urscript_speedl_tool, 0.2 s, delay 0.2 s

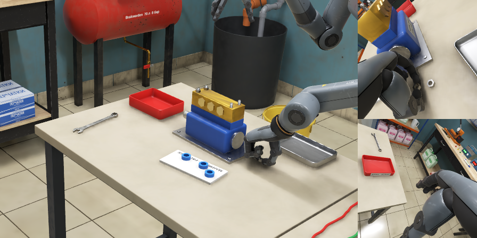R 207 525 1915, 0 100 0, -100 0 3, 96, tips 17 -13 122, 29 106 123, 6 107 125, -18 107 121. L 261 784 1408, 0 100 0, 79 0 -61, 2, tips 16 -32 107, 25 -56 109, 6 -45 67, -13 -42 60. Base. Camera 787, 2 43 90, 100 -5 0

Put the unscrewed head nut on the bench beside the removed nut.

speedl(in_tool([0.000, 0.000, 0.000, 0.00, 0.00, 0.00]), a=5) # right
rq_move(0) # right
set_thumb([0.000, 0.000, 0.000]) # right
set_index([0.000, 0.000, 0.000]) # right
set_middle([0.000, 0.000, 0.000]) # right
set_ring([0.000, 0.000, 0.000]) # right
speedl(in_tool([-0.001, -0.002, 0.009, 0.00, 0.00, 0.00]), a=5) # left
rq_move(255) # left
set_thumb([0.000, 0.000, 0.000]) # left
set_index([0.000, 0.000, 0.000]) # left
set_middle([0.000, 0.000, 0.000]) # left
set_ring([0.000, 0.000, 0.000]) # left
set_base([0.000, 0.000, 0.00])
